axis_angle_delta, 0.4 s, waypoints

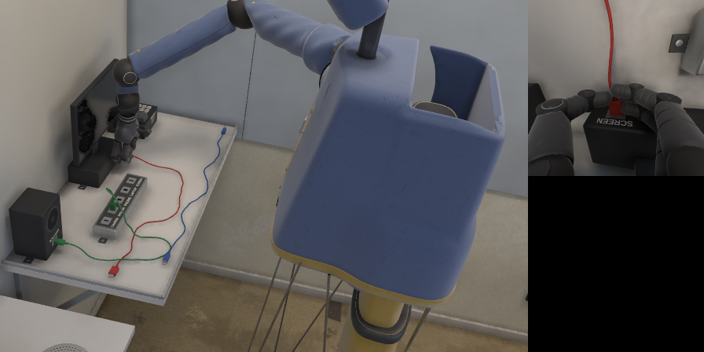R 813 -464 36, 8 -15 -99, 1 99 -15, 5, tips 0 -18 161, 15 1 160, -15 18 162. Base. Camera 26 1228 1289, 14 -81 -57, -96 -25 13

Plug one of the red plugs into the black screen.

position: 0.6 0.0 -0.1; rotation: -0.01 0.97 -0.25 0.2; gripper: 0.0; thumb: 0.0 2.5 -1.8; index: 0.0 -1.6 -1.2; middle: 0.0 -2.3 -1.3
base: 0.0 0.0 0.0
